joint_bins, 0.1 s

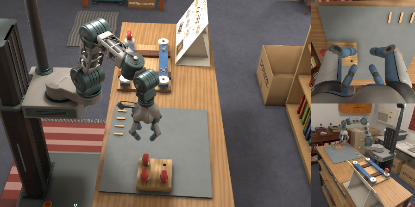R joints 28 17 11 99 -2 71 -87, 465 -335 159, 0 2 -100, 73 68 1, 57, tips 0 -38 157, 38 0 157, 0 38 157, -38 0 157. Torso joints 588. Base. Camera 496 -1451 1308, 0 75 -67, 100 2 2

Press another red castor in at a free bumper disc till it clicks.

136 126 143 110 128 131 122 92 128 128 128 128 128 128 128 128 128 128 128 128 128 128 128 128
